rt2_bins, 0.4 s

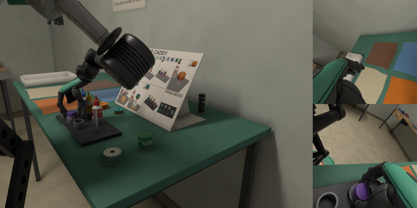R 302 -173 51, -2 -1 -100, 6 100 -1, 33, tips 16 21 125, 24 69 126, 6 68 125, -10 43 56, -22 42 51. L 596 -20 379, 1 0 -100, -100 0 -1, 96, tips 15 12 123, 21 -106 124, 4 -106 125, -13 -107 122, -28 -104 102. Base. Camera -471 -507 334, 95 2 -30, 3 -100 0

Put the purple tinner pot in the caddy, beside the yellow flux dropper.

0 128 128 128 128 128 128 118 128 122 128 128 137 128 128 137 128 128 128 130 128 127 130 128 128 128 128 128 128 0 128 128 128 128 128 128 128 128 128 128 128 128 128 128 128 128 128 128
